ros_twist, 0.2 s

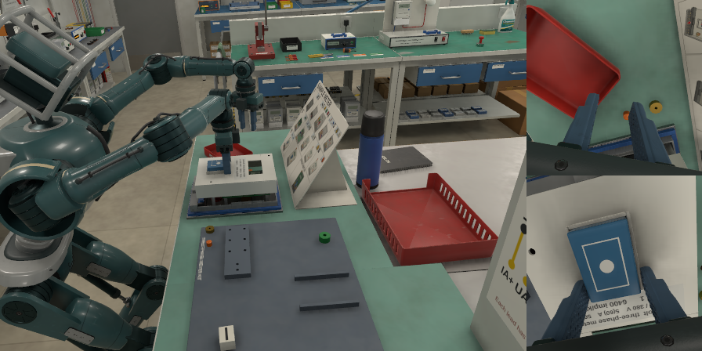R 475 62 122, 0 0 -100, 11 99 0, 55. L 575 299 141, 0 0 -100, 79 -61 0, 33. Base. Camera 420 -1019 710, 13 85 -51, 98 -18 -5

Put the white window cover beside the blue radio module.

right_twist: {linear: {x: 0.005, y: -0.006, z: 0.166}, angular: {x: 0.00, y: 0.00, z: 0.00}}
right_gripper: {position: 0.045}
left_twist: {linear: {x: -0.036, y: -0.134, z: -0.019}, angular: {x: 0.00, y: 0.00, z: -0.58}}
left_gripper: {position: 0.033}
cmd_vel: {linear: {x: 0.000, y: 0.000}, angular: {z: 0.00}}
